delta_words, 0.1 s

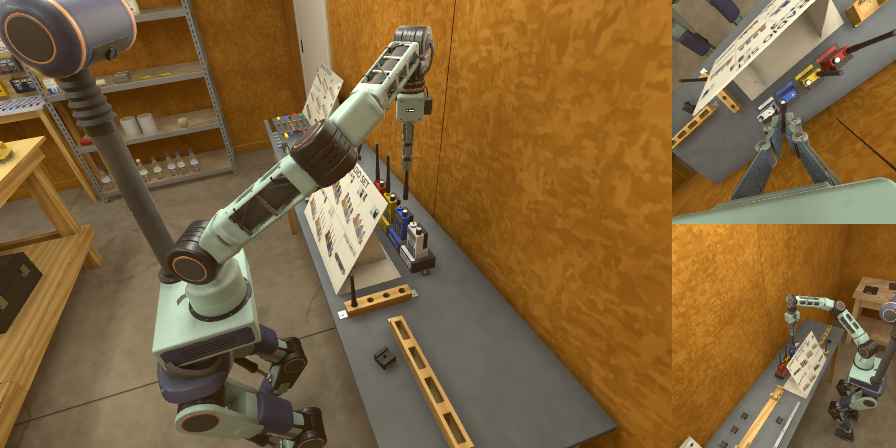R 146 446 825, -1 100 -1, 13 2 99, 8. Base. Camera 1590, -5 61 79, 100 9 0

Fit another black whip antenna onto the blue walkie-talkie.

R left 11 down 27 away 27 tipaway 1 ccw 11 close 8 B500500500
